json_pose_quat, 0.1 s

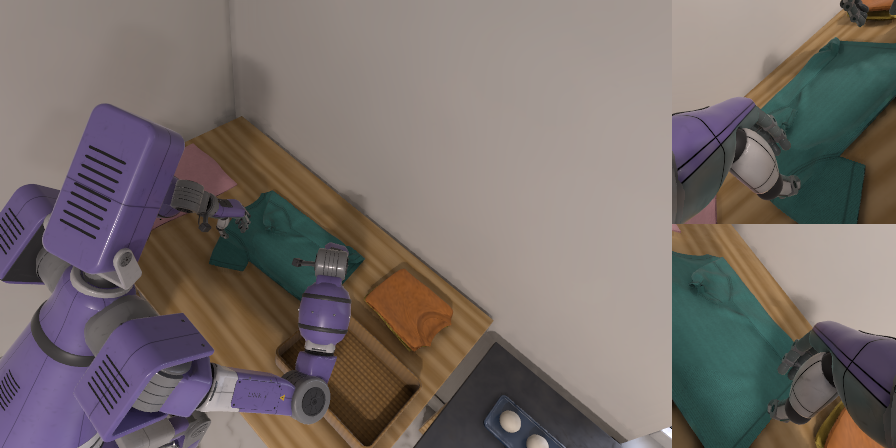R 578 -148 877, 0 0 -100, 86 51 0, 35, tips 15 23 124, 21 72 125, 4 73 125, -12 73 122. L 466 125 876, 1 0 -100, -99 16 -1, 35, tips 15 -23 124, 21 -72 125, 4 -73 125, -13 -73 121. Base. Camera 43 -526 1888, 52 37 -77, 70 -70 13
{"right": {"position": [0.578, -0.148, 0.877], "rotation": [0.000, -0.496, -0.868, -0.002], "gripper": 0.035, "thumb": [0.015, 0.023, 0.124], "index": [0.021, 0.072, 0.125], "middle": [0.004, 0.073, 0.125], "ring": [-0.012, 0.073, 0.122]}, "left": {"position": [0.466, 0.125, 0.876], "rotation": [0.002, -0.649, 0.761, -0.002], "gripper": 0.035, "thumb": [0.015, -0.023, 0.124], "index": [0.021, -0.072, 0.125], "middle": [0.004, -0.073, 0.125], "ring": [-0.013, -0.073, 0.121]}, "base": [0.000, 0.000, 0.000]}

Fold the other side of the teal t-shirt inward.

{"right": {"position": [0.565, -0.151, 0.867], "rotation": [0.000, -0.545, -0.839, -0.002], "gripper": 0.020, "thumb": [0.016, 0.036, 0.121], "index": [0.021, 0.064, 0.123], "middle": [0.004, 0.068, 0.124], "ring": [-0.012, 0.071, 0.122]}, "left": {"position": [0.451, 0.125, 0.866], "rotation": [0.002, -0.691, 0.723, -0.002], "gripper": 0.021, "thumb": [0.016, -0.036, 0.121], "index": [0.021, -0.064, 0.123], "middle": [0.004, -0.068, 0.124], "ring": [-0.013, -0.071, 0.121]}}
